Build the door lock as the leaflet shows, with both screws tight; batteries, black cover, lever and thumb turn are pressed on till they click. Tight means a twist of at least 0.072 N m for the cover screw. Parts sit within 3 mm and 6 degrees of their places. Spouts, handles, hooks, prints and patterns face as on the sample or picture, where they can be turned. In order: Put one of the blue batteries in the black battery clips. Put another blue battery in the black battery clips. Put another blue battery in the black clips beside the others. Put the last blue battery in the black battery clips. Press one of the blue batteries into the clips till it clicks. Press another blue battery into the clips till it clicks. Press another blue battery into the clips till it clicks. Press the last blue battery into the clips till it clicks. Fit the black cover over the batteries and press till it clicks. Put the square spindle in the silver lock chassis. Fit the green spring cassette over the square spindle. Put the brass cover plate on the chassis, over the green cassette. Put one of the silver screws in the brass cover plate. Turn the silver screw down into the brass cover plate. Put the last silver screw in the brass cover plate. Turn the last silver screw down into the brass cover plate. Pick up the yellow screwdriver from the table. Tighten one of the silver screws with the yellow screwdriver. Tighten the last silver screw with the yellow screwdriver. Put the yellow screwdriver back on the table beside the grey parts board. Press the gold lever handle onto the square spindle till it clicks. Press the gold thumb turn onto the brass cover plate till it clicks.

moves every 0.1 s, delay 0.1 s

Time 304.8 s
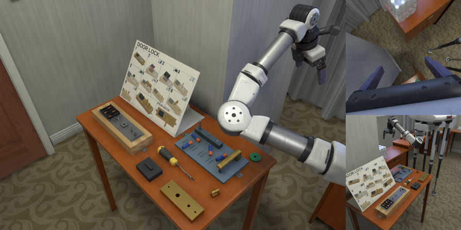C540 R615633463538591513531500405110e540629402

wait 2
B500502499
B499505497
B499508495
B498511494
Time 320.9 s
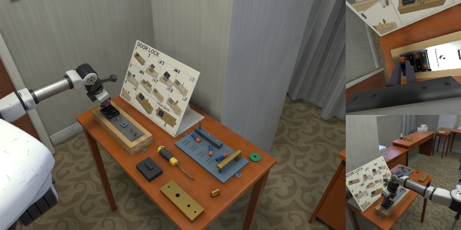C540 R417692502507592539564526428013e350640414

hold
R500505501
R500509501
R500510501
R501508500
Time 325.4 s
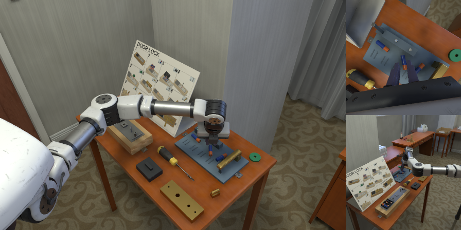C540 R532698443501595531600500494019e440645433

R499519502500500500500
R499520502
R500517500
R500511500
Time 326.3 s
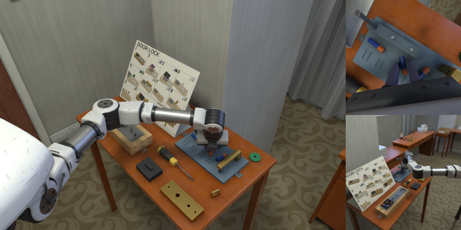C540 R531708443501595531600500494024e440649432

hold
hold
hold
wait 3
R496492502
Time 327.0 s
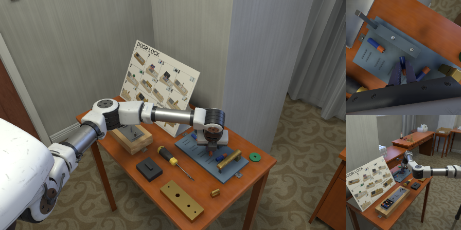C540 R531708443501595531600500494013e440649432

R490484505500502501500
R476479512501505501500
R463478520501508502500
R453479525501509503500
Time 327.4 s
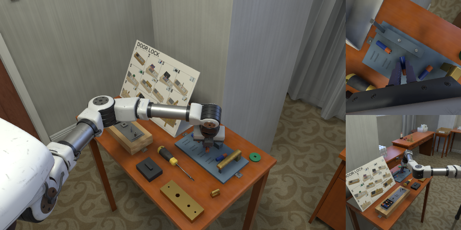C540 R526703446502595532600501490013e434646434

R449482528501510503500e449493509
R447485529501511504500
R446487529501511504500
R446488529502511503500
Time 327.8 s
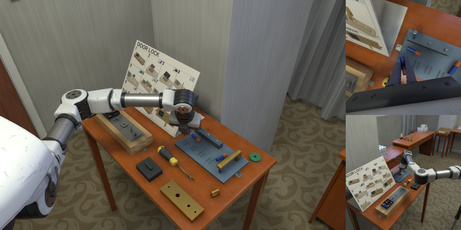C540 R504694457503594533597506475013e412642438

R446489529502511503500
R446491530502511504500
R446493530502511504500
R446495530502511504500
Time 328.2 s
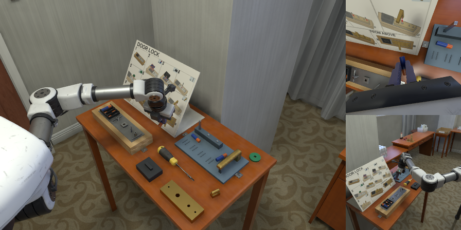C540 R480689469504594535591511460013e388638435

R445496530502511504500
R445497529502511504500e458502482
R446499530502511503500e460503480
R446502530502511503500e464504480
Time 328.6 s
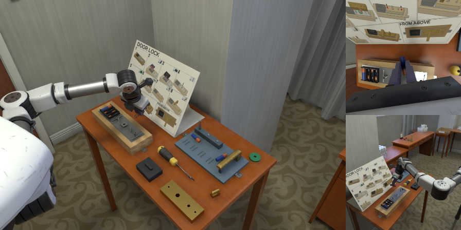C540 R456687481505593537582518445013e368637427

R446504530502511504500
R449507528502510504500
R454510525502509503500
R465509520502507502500
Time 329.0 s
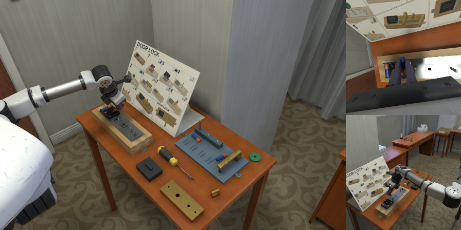C540 R432689493506592538571523433013e355639418

R476507513501505502500
R489503506
R497501502
hold
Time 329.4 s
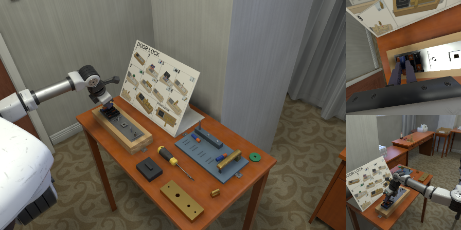C540 R421692499507592539565526428013e350640414

hold
R500504500
R500509500
R500510500
R500508500
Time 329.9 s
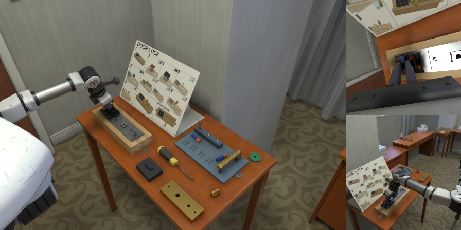C540 R420694499506592539565526428013e350641414

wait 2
R500500500
hold
R500500500500501500510
R500500500500501500506
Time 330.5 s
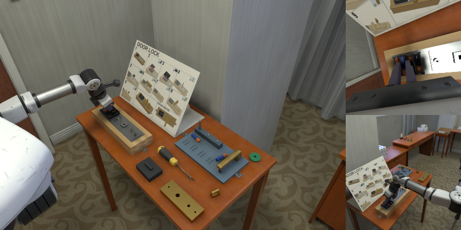C540 R421696499506592539565526428013e350642414

hold
hold
hold
hold
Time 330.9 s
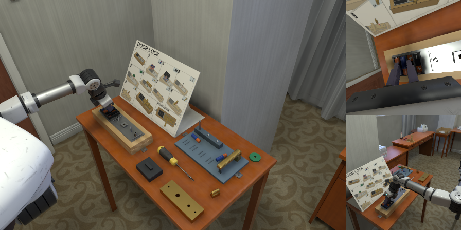C540 R421696499507592539564526428019e350642414

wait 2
R504494497
R510489493
R525488485499501499500
R538489478497501499500
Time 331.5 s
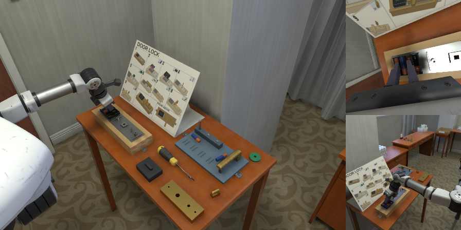C540 R422694498507592539564526428019e350641415

R548492472497502499500
R551494470497502498500
R553496469497502498500
R553496469497502498500
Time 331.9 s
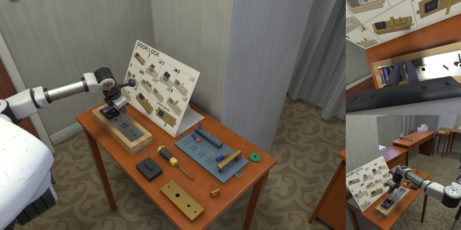C540 R442690487510593535563522425019e358639421

R553498469497502498500
R553499469497502498500
R553500469497502498500e537504516
R553500469497503498500
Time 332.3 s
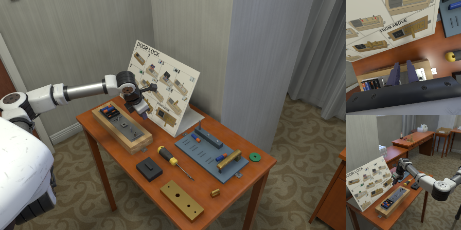C540 R466689475514594531562517423019e371638429

R553502469497503498500
R553502469497502498500
R553503469497502498500
R553504469497502498500
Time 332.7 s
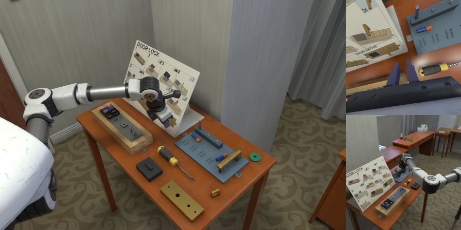C540 R490690462517595527559512420019e389639435

R553505469497502497500
R553506469497502497500
R552507469498502498500
R552509470498502498500
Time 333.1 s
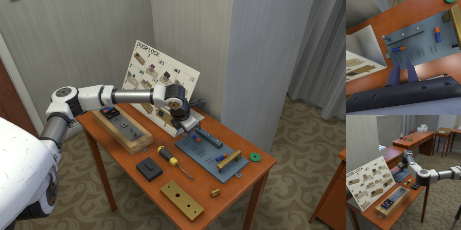C540 R513692449521595522557506418019e410640438

R549510472498502497500
R544510475498502497500
R534508481498502498500
R523506487
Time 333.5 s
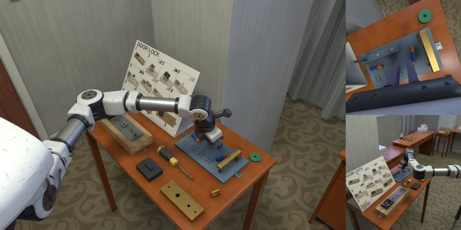C540 R535696437524595518555502416019e430643435

R511503493
hold
hold
hold
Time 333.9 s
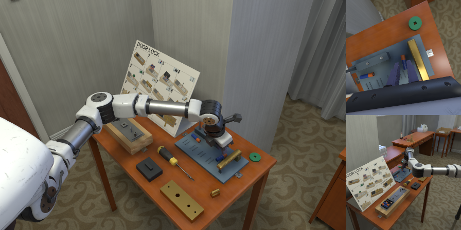C540 R541698434525595517554501416019e436644434

R501507501499499500505e501509499
R502514502e500511499
R503519502500499499500e501510499
R502520501500499499500e501510499
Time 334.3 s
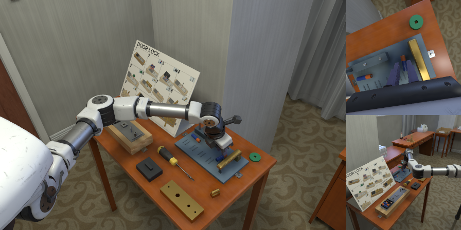C540 R542702434525595516555500416019e436646434

R501516500e501509499
R500511500
hold
R500501500
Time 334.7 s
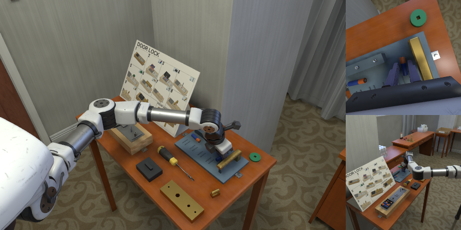C540 R542708434526595516555499417024e436650433

hold
hold
R500500500500500500476
hold
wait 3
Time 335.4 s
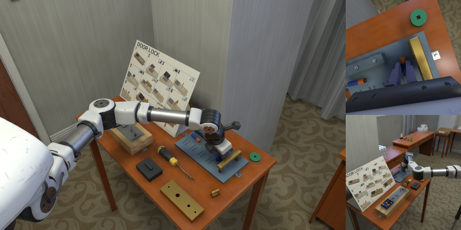C540 R542708434526595517555499417013e436650433

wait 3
R497493502
R491485505
R478480512501499501500
R465479520502498502500
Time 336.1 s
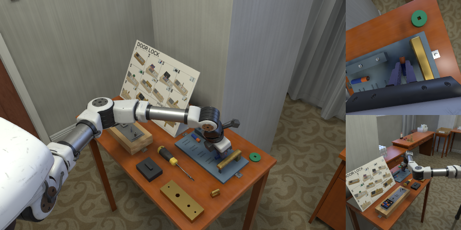C540 R541705435526595517555499417013e435648434

R456480525502498502500
R450482527502499503500
R448484528503499503500
R448486529503498503500
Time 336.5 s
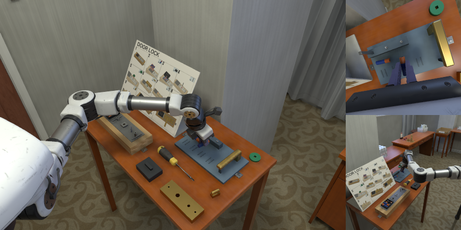C540 R522696445523595520557504418013e418643437

R448489529503498503500
R448490530503498502500
R447491529502498502500e453498495
R447492529502498503500
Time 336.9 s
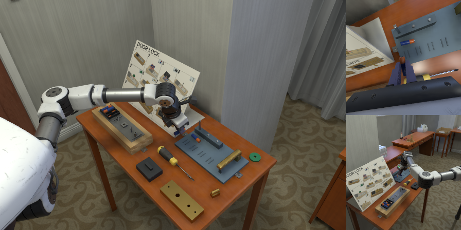C540 R499691457519595525559509420013e397639437

R447494530503498503500
R447496530503498502500
R447496530503498502500
R447497530503498502500
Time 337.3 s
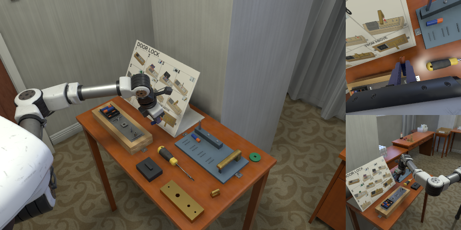C540 R475688469515594529561514422013e378638432

R447499530503498502500
R447501530503498502500
R447503530503498502500
R448506530503498502500
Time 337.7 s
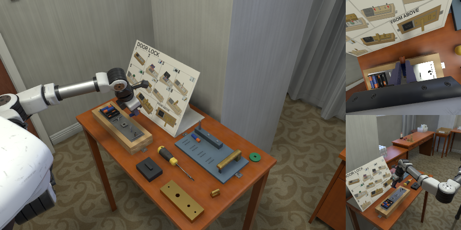C540 R451687481512593534563519425013e362637424

R452508528503498502500
R457509525503498502500e482508487
R467508518
R477507513502499501500
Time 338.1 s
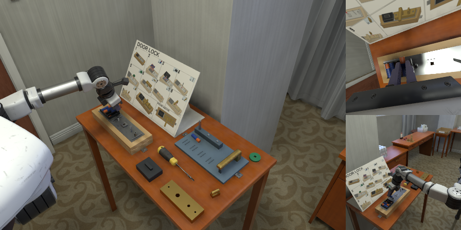C540 R430691493508592538564524427013e352639416

R489503507
hold
R500500500
hold
R500501499
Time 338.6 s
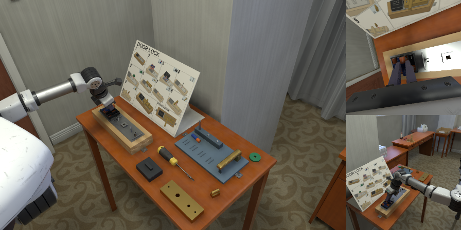C540 R423693496507592539565526428013e350640414

R500505499499500501500
R500509500498500502500
R500509500
R500508500
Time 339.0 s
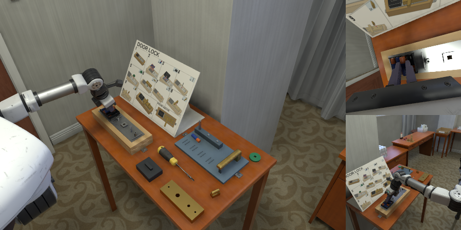C540 R423695496505593538564526428013e351641415

hold
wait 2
R500500500500500500510
R500500500500500500506
hold
